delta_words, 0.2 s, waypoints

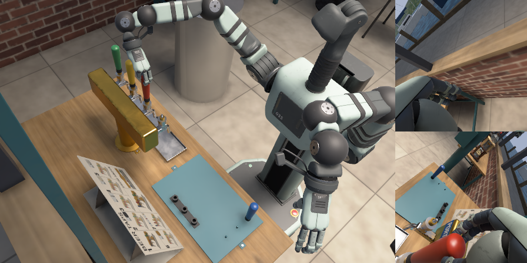R -135 850 831, 0 100 0, 48 0 -88, 24, tips 12 21 104, 20 59 105, 5 57 105, -9 36 47. L 272 695 246, -1 100 0, 8 1 100, 81, tips 13 10 103, 18 -89 104, 3 -89 105, -11 -90 102. Base. Camera 1237, 5 81 58, 100 -7 0

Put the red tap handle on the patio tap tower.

R left 1 down 5 away 1 tipaway 0 close 15t501509498i499494499m500497499r500500501 L left 1 B500500500
